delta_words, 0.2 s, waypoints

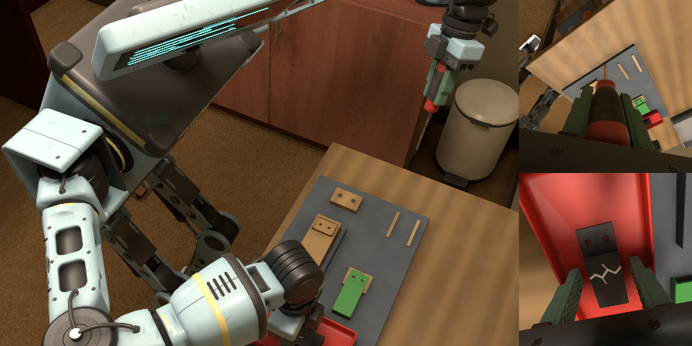R 62 939 409, 7 100 -3, 48 -1 88, 54. L 334 733 798, -17 94 -30, 28 -25 -93, 29. Base. Camera 1821, 0 77 64, 100 0 0

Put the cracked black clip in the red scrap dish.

R up 3 L up 1 close 29 B500500500
